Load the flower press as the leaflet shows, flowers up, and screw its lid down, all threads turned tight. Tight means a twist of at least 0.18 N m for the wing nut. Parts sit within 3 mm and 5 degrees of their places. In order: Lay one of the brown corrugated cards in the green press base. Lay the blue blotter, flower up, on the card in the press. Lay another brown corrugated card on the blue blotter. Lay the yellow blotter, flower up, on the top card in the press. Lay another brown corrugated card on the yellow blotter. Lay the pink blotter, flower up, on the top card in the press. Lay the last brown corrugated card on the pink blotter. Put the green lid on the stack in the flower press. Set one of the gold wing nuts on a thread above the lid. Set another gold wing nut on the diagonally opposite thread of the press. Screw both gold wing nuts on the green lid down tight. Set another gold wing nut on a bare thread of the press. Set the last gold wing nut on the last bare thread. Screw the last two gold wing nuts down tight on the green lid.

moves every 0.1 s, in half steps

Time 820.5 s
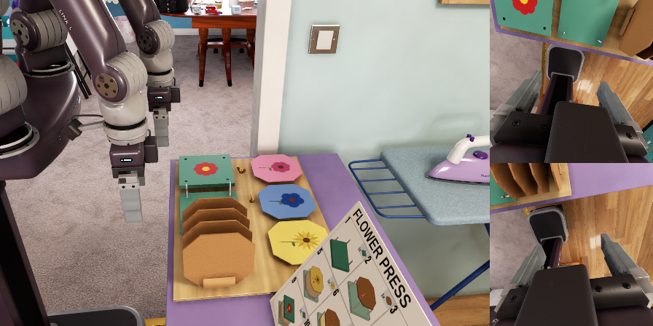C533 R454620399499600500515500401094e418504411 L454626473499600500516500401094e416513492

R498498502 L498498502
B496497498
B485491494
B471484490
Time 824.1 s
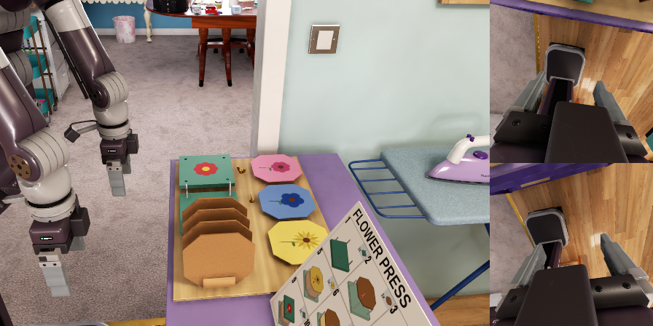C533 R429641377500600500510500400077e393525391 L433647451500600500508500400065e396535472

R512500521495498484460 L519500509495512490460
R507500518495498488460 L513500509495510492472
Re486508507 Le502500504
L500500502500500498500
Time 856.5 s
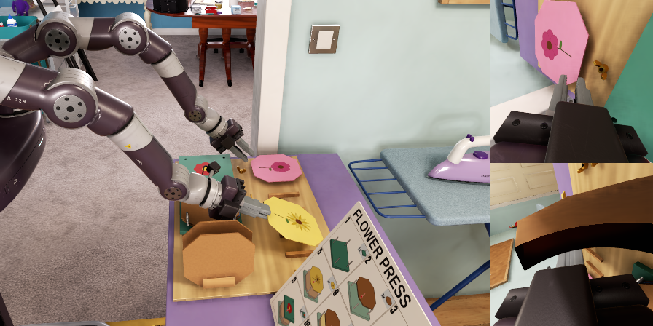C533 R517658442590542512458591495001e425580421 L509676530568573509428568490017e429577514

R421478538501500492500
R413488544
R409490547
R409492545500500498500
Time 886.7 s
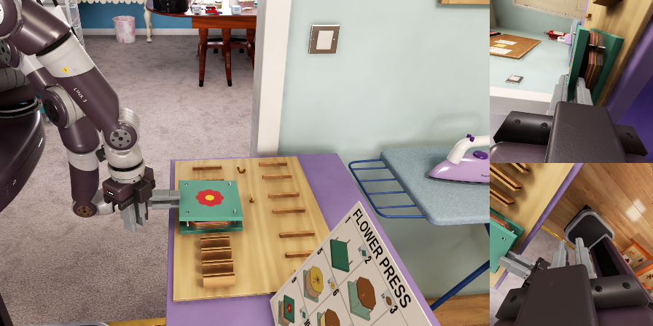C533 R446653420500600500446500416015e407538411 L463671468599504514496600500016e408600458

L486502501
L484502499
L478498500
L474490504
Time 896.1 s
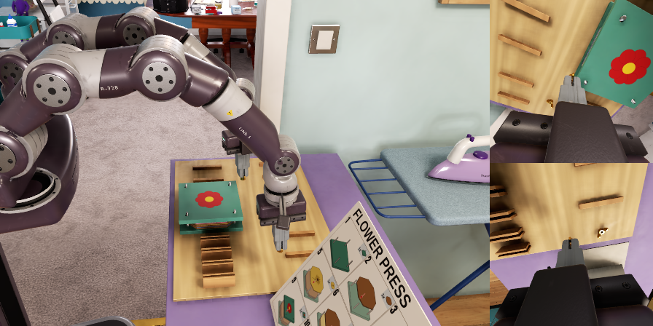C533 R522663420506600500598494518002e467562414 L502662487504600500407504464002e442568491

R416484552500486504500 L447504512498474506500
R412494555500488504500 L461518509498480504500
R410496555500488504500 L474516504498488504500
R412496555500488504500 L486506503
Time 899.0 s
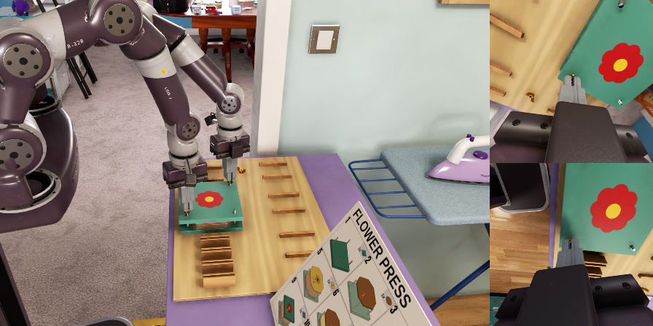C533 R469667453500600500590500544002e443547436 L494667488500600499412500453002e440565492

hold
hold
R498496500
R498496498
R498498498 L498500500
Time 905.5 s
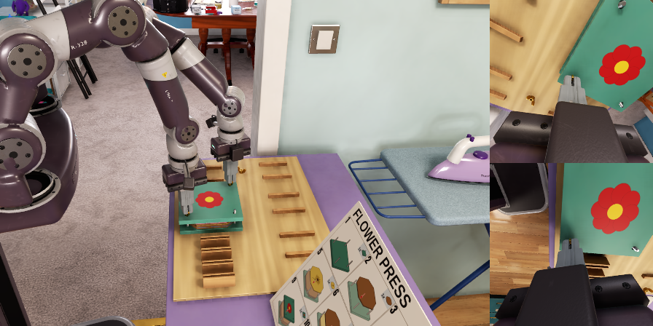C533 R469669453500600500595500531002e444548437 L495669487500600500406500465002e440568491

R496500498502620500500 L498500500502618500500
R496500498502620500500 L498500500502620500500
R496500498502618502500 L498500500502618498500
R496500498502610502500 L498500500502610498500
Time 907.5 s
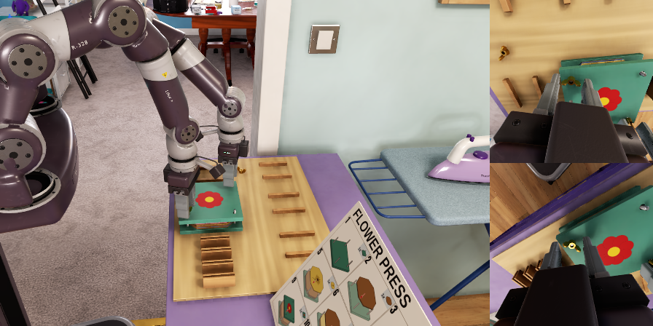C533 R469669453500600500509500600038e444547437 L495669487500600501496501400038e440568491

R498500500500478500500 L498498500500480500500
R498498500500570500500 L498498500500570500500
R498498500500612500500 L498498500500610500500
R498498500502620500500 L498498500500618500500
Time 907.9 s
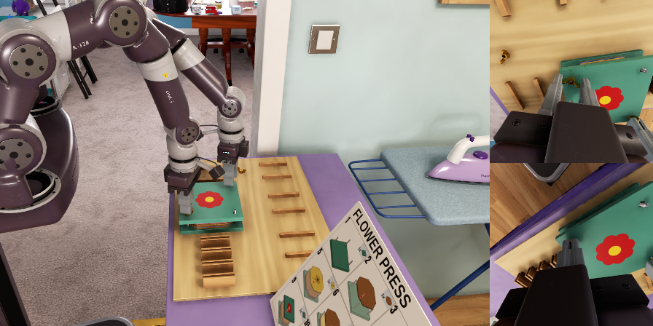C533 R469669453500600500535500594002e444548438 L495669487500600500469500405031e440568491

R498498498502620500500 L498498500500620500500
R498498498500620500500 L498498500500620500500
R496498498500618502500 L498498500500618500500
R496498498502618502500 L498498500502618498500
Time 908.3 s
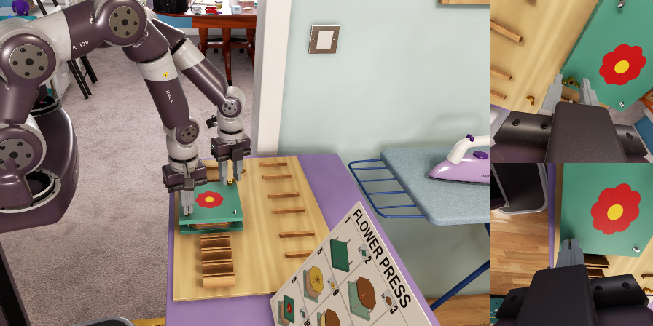C533 R469669453501600500595499532002e444548438 L495669487500600500406500465031e440568491

R496498498502620502500e496504494 L498498500502620498500e500498500
R494498498502618502500 L498498500502618500500
R494498498502618502500 L498498500502618498500
R494498498500604502536 L500498500500604498510
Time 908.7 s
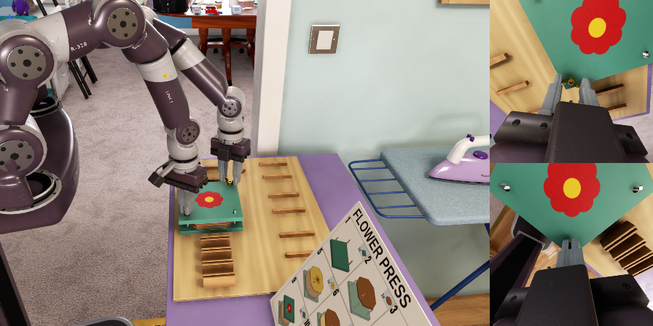C533 R469669453500600500584500446002e444548437 L495669487500600500414500551031e440568491

R496498498500522500500 L500498500500520500507
R496498500500430500500 L498500500500430500500
R498498500500388500500 L496500500500388500500
R498498500500380498500 L496498500500380500500
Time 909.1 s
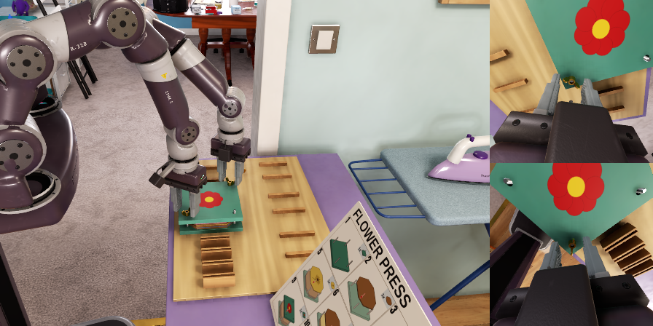C533 R469669453500600500596500471038e444548437 L495669487500600500403500526038e440568491

R498498500500382498500 L498498500500382500500
R498498500498380500500 L498498500500382498500
R498498500498380500500 L498498500498380498500
R498498500500380498500 L498498500498380500500
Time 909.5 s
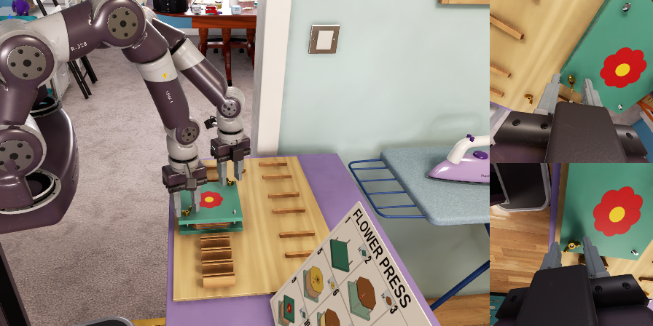C533 R469669453500600500583500556038e444548437 L495669487501600500419501441038e440568491

R498498500500382498500 L498498500498382500500
R498498500500382500500 L498498500500382500500
R498498500500380500500 L496498500500380500500
R498498500500398498462 L498498500498396500462
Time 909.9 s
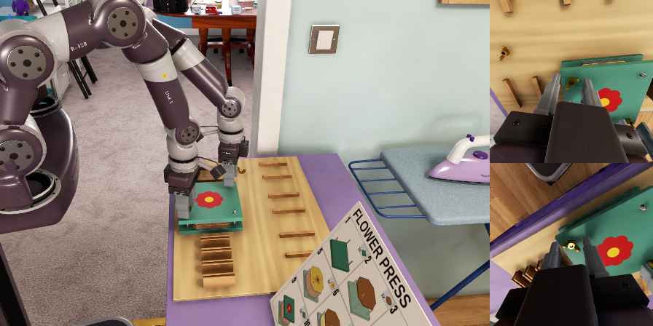C533 R469669453500600500508500600038e444548437 L495669487500600501496501400038e440568491

R498498500500480498500 L498498500498480500500
R498498500500568500500 L498500500500570500500
R498500500500612500500 L496500500502612500500
R498500500500618500500 L496500500502618500500
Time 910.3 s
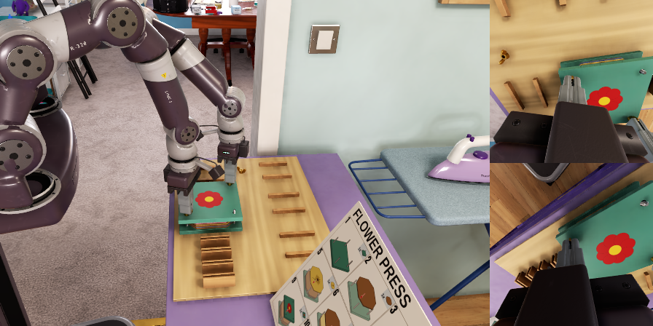C533 R469669453501600500535500594002e444548437 L495669487500600500469500405002e440568491

R498500500502618502500 L496500502502620500500
R498500500502620502500 L498500502500620500500
R498500500500620502500 L498500502502620500500
R498500500500622502500 L498500502502620500500
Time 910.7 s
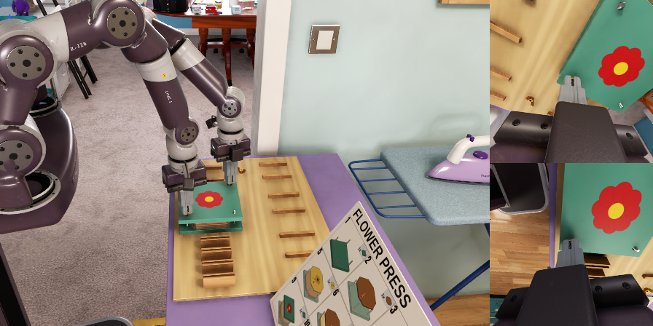C533 R469669453500600500595500531002e444548437 L495669487500600500406500465002e440568491

R498500500502620500500 L498500504502618500500
R498500500502620500500 L500500504502620500500
R498500500502618500500 L500500504502618498500
R498500500502604500536 L502500504502604498536
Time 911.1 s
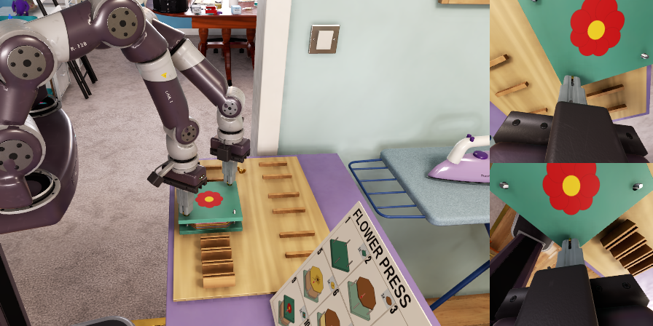C533 R469669453500600499584499445002e444548437 L494669487499600499414500552002e440568492

R498500500502518500500e498500498 L502500504502520498500e506496500
R498500500500432500500 L502500504502432498500
R500498502500388500500 L498498500500388498500
R498498500500380500500 L498498498500378498500
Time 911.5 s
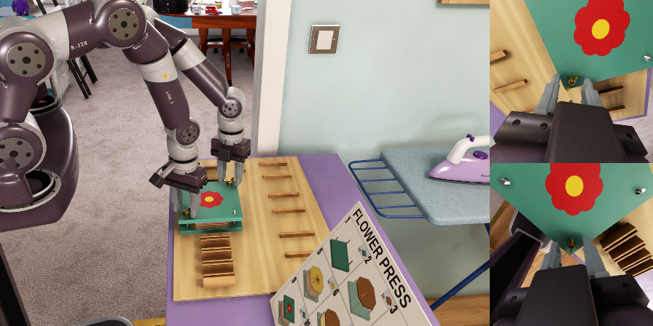C533 R469669453500600500595500470038e444548437 L495669487500600500404500526038e441567491

R496496500500380498500 L498496500500380500500
R498498500500382498500 L498498500498382500500
R498498500500382498500 L498498500498382500500
R498498500500380498500 L498498500500380500500
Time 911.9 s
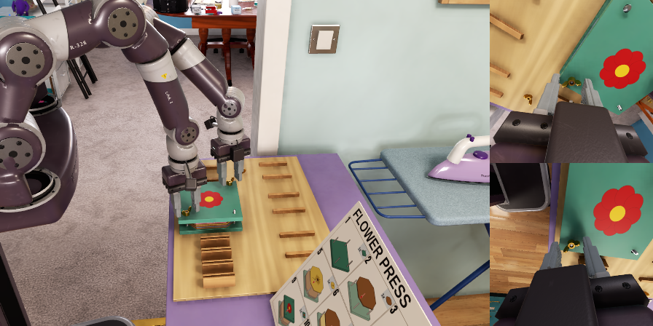C533 R469669453500600500583500556038e444548437 L495669487500600500420500440038e441567491

R498498500498382500500 L498498500500382500500
R498498500498380500500 L498498500500380500500
R498498500500380498500 L498498500498380500500
R498498500500398498462 L498498500498398500462
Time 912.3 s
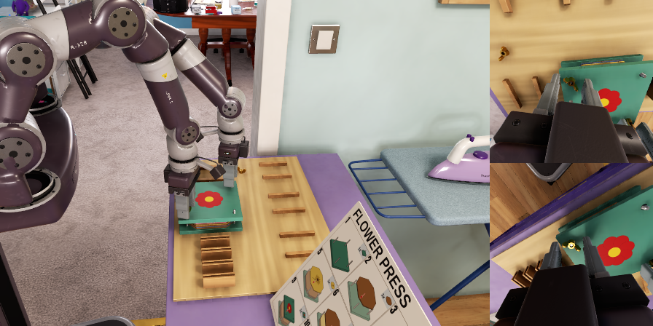C533 R469669453500600500509500600038e444548437 L495669487500600500495500400038e441568491

R498498500500480500500 L496498500500480500500
R498498500500568500500 L496498500500568500500
R498498500500610500500 L498498500500610500500
R498500500502618500500 L498498500502618500500
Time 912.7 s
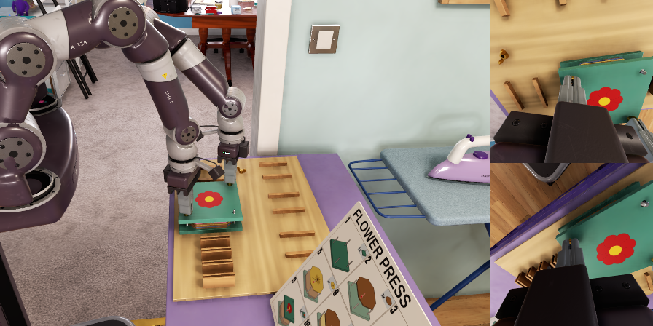C533 R469669453500600500535500594002e444548437 L495669487500600500469500405002e441568491

R498500500502620500500 L498498502502620500500
R498500500500618502500 L498498502500620500500
R498500500500620502500 L498498502502620500500
R498500500502618502500 L498498502502618498500
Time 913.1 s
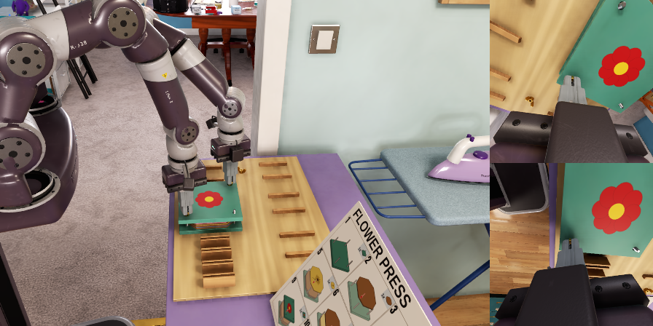C533 R469669453500600499595500531002e444548437 L495669487500600500406500465002e441568491

R498500500502620500500 L500498504502620498500
R498500500502620500500 L500498504502620500500
R498500500502618500500 L500498504502618498500
R498500500502612500500 L502498504502612498500
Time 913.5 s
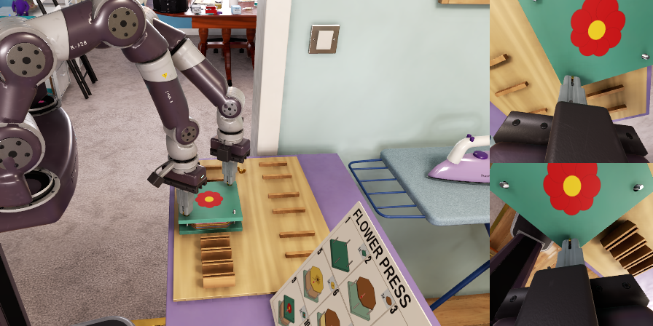C533 R469669453500600499584499446002e444548438 L494669487500600499414500551002e441568491

R498500500502570500500 L502498504502570498500
R498500500502524500500 L502498502502524498500
hold
hold
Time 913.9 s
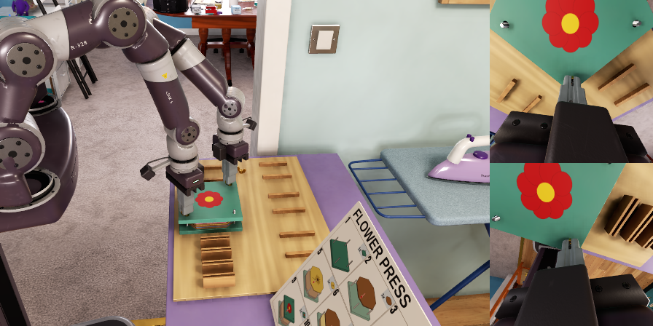C533 R469669453500600500563500423002e444548437 L494669487499600499434500575002e441568491

L498498500500500500500
hold
hold
hold
R498500500500450500536 L500498502500448498536
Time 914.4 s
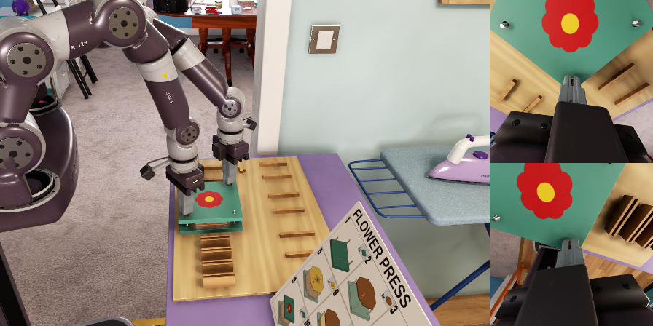C533 R469669453500600500567500426003e444548437 L494669487499600499431500572004e441568491

R498500500500400498500 L502498502500400498500
R500498500500382498500 L502500502500382500500
R498496500500382498500 L500498500500380500500
R498498500500382498500 L496498500500382500500
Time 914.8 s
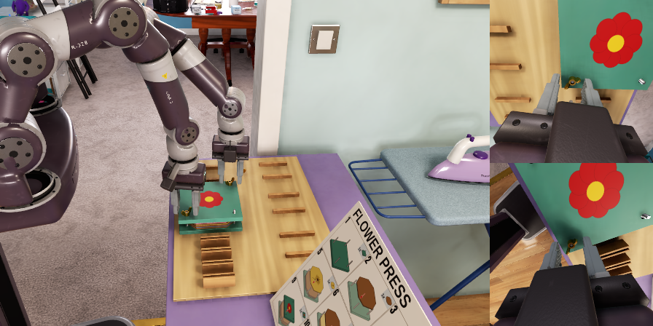C533 R469669453500600500600500503038e444548437 L495669487500600500400500493038e441568491

R498498500498380498500 L496498500500380500500
R498498500498380500500 L498498500500380500500
R498498502500382500500 L498498500498382500500
R500500500500380498500 L498498500498380500500
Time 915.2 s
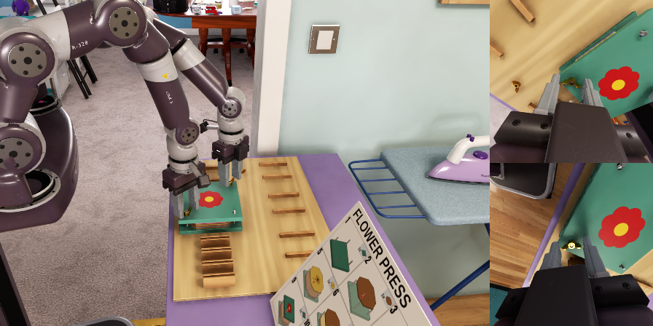C533 R469669453500600500560500580038e444548437 L495669487500600500443500418038e441568491

R498498500500380498500 L498498500500380500500
R498498500500382500500 L498498500500382500500
R498498500500398500462 L496498500500398500462
R498498500500480498500 L496500500500480500500
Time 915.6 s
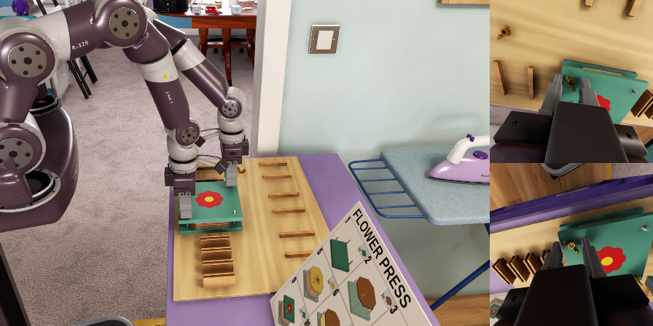C533 R469669453500600501489499599019e445548437 L495669487500600501515501401016e441568491

R498498500500568500500 L498500500500568500500
R498500500500610500500 L498498500500612500500
R498500500500618500500 L498498500500620500500
R498500500500622500500 L498498502500620500500
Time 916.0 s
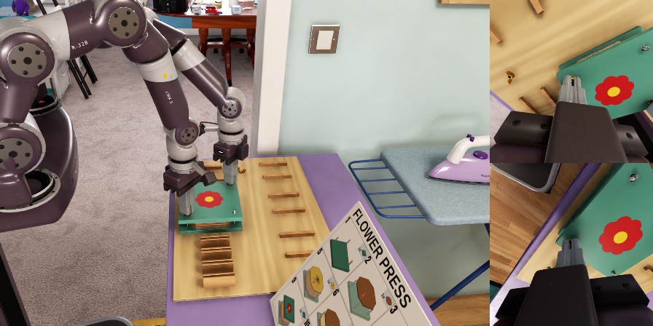C533 R469669453500600500563500577002e444548437 L495669487500600500439500421002e441568491

R498500500500622500500 L498498502502620500500
R498500500502620502500 L498498502502620498500
R498500500502618502500 L498498502502620498500
R498500500502618500500 L500498502502618500500
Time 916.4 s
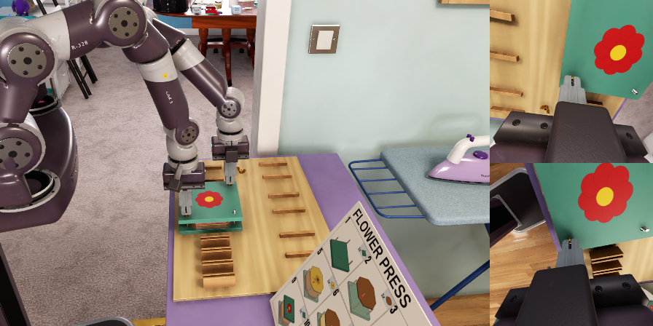C533 R469669453500600500600500499002e444548438 L495669487500600500400500498002e441568491

R498500500502620500500 L500498504502618500500
R498500502502620502500 L500498504502620498500
R500500502502602502536 L502498504502602498536
R500500500500520500500 L502498502502520498500
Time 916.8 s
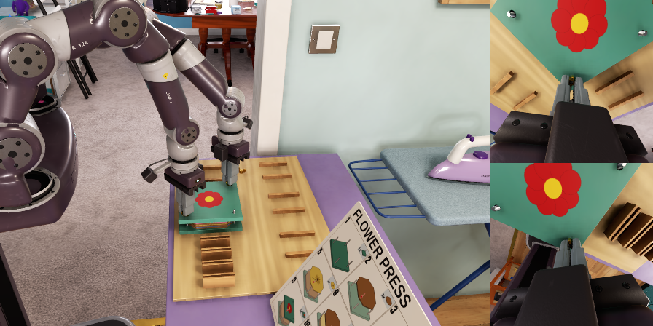C533 R469670453500600500572500431022e445548438 L495669487500600500425500567025e441568492

R500500500500430498500 L500500502500430498500
R498498500500390498500 L498500500500390500500
R496496500500382500500 L498496500500382500500
R496496500500380500500 L498496500500380500500
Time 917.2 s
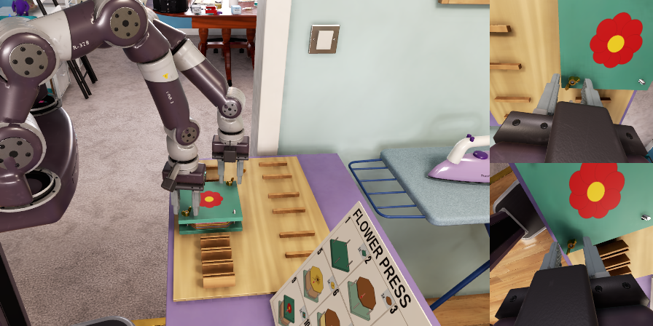C533 R469669453500600500600500504038e445548438 L495669487500600500400500493038e441568491

R498498500500382498500 L496498500500382500500
R498498500500382498500 L498500500498382500500
R498498500498382498500 L498498500498382500500
R498498500498380498500 L498498500500378500500
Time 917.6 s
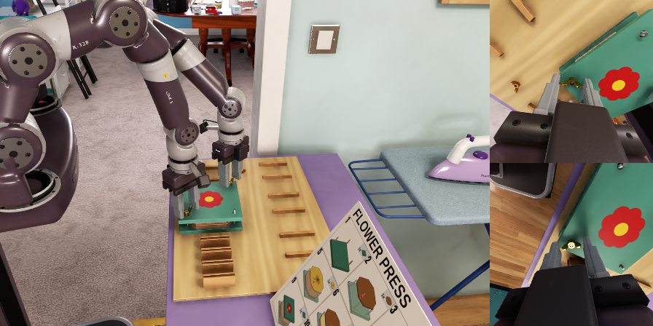C533 R469669453500600500568500573038e445548437 L495669487500600500434500424038e441568491

R498500500498382500500 L498498500500380500500
R498500500500382500500 L498498500500382500500
R498498500500396500462 L498498500500398500462
R498498500500480500500 L496498500500480500500
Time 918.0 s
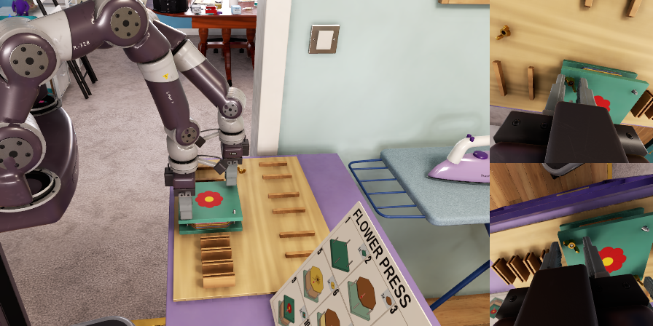C533 R469670453500600500489500599025e445548438 L495669487500600501515501401007e441568491

R498498500500568500500 L496498500500568500500
R498498500500612500500 L496500500500612500500
R498498500500618500500 L496500500500620500500
R498498500500620500500 L496500502500620500500
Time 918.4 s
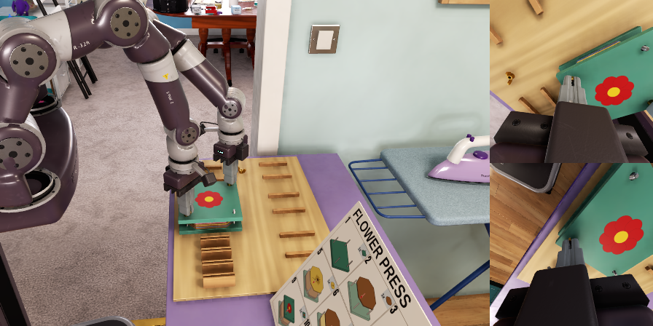C533 R469670453500600500564500577002e445548438 L495669487500600500439500421002e441568491

R498498502500618500500 L498500502500618500500
R498498502502618500500 L498500504502620498500
R498498502502618500500 L498500504502620498500
R498498502502620500500 L500500504502620500500
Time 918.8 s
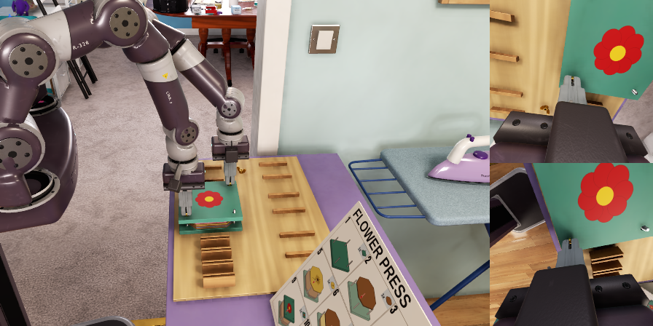C533 R469670453501600499600499499002e445548438 L494669487500600500400500498002e440568491

R498498502502620502500 L500500504502618500500
R498498500502620502500 L500500504502620498500
R498498500502604500536 L500500504502604498536
R500498500500520500500 L502500504500520498500
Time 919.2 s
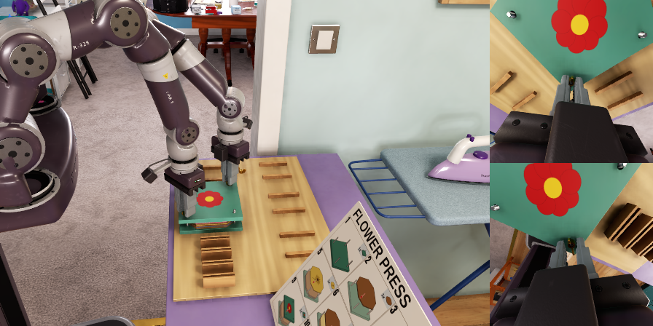C533 R469670453500600500572500430034e445548438 L495669487500600499425500567026e441568491

R500498500500432500500 L502500502500432498500
R498498500500388498500 L498498500500390500500
R496498500500380498500 L496496498500382500500
R496498500500380500500 L496496500500380500500
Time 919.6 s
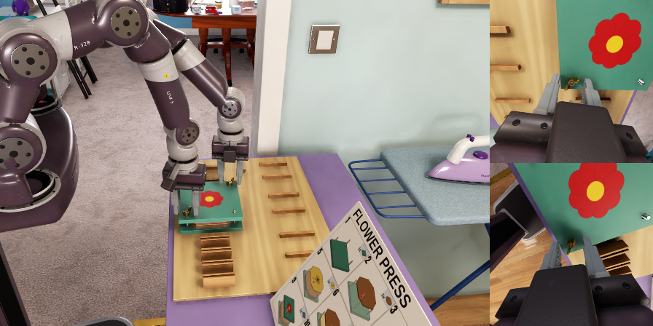C533 R469670453500600500600500503038e445548438 L495669487500600500400500493038e441568491

R498498500498380500500 L498498500500380500500
R498500500500382498500 L500498500500380500500
R498500500500380498500 L498498500500380500500
R498498498500380498500 L498498500500380500500
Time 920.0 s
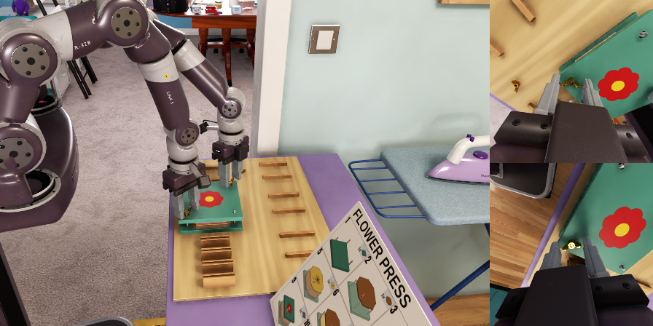C533 R469670453500600500559500580038e445548438 L495669487500600501444501417038e441568491

R498498500498382500500 L498498500498382500500
R498498500498382500500 L496498500498382500500
R498498500500398500462 L496500500500398500462
R498498500500480500500 L498500500500480500500
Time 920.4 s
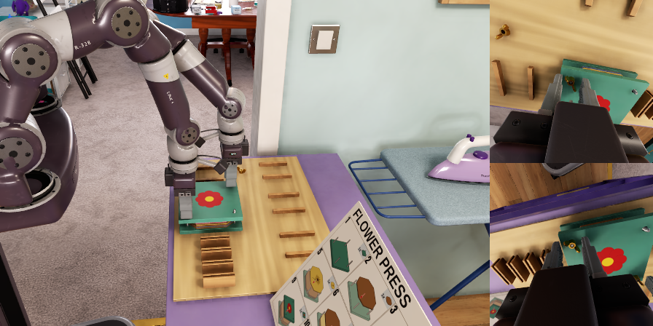C533 R469670453500600500489500599020e445548438 L495670487500600501515501401017e441568491

R498498500500570500500 L498498500500570500500
R498498500502612500500 L498498500500612500500
R498498500502620500500 L498498500500620500500
R498498500500620500500 L498498502500620500500
